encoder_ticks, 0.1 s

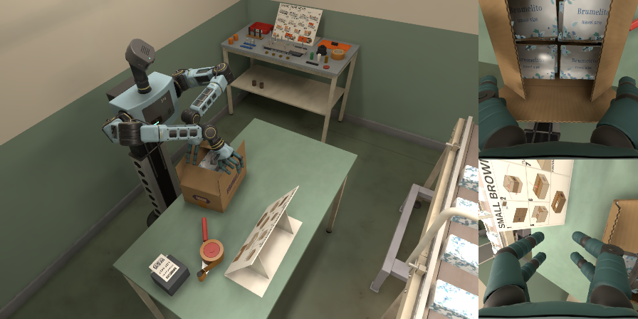R joints 123 20 -123 86 -82 54 55, 615 -69 309, 49 8 -87, -86 -14 -50, 40, tips 18 -28 131, 19 28 131, -19 28 131, -19 -28 131. L joints 109 16 -102 111 -78 78 12, 360 -16 246, 5 0 -100, 17 -99 1, 112, tips 18 89 117, 19 -89 117, -19 -88 117, -19 89 117. Torso joints 803. Base. Camera 1196 -818 1338, -41 56 -72, 84 54 -6
3442,2270,644,3024,1118,2661,2669,40,18,-28,131,19,28,131,-19,28,131,-19,-28,131,3293,2225,888,3313,1163,2932,2189,112,18,89,117,19,-89,117,-19,-88,117,-19,89,117,803,0,0,2048

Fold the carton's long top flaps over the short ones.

3442,2270,644,3024,1118,2661,2669,40,18,-28,131,19,28,131,-19,27,130,-19,-28,131,3292,2224,888,3315,1161,2930,2182,112,18,89,117,19,-90,116,-19,-89,117,-19,90,117,803,0,0,2048
